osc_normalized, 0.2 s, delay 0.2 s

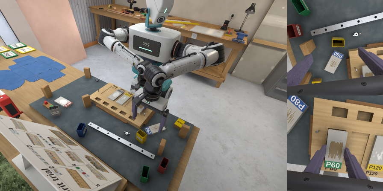R 391 142 913, 0 0 -100, 0 -100 0, 49. L 553 268 1001, 0 0 -100, 0 -100 0, 128. Base. Camera 923 427 1512, -67 -35 -65, -52 85 8

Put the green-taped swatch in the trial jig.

[0.000, 0.000, 0.000, 0.000, 0.000, 0.000, 0.39, 0.000, 0.000, 0.000, 0.000, 0.000, 0.000, -1.00, 0.000, 0.000, 0.000]
